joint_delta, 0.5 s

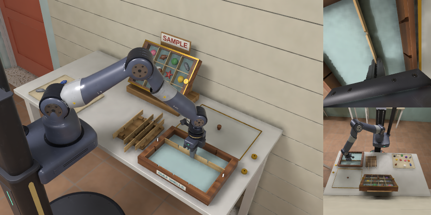R joints 51 67 64 0 49 -142, 412 -434 835, 1 0 -100, 100 1 1, 3. Torso joints 575. Base. Camera -460 -880 1840, 64 47 -61, 61 -79 3

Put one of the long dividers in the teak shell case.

R501501500500500500512 B500500500
